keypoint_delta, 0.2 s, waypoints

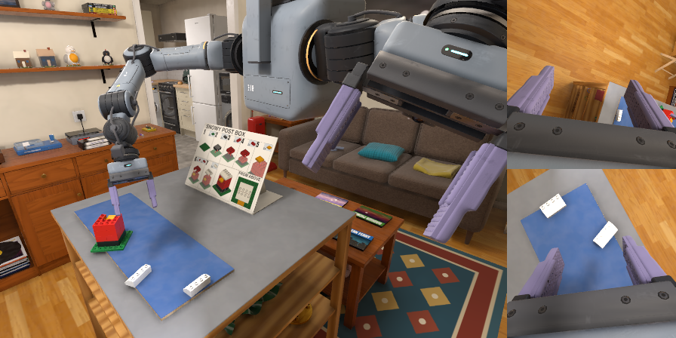R -313 362 644, 25 83 -49, -89 0 -45, 79. L 94 100 202, -53 80 -27, -77 -32 55, 94. Base. Camera 551, -1 38 93, 100 2 0

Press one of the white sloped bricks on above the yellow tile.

R541508467505503520516504502 L500500500
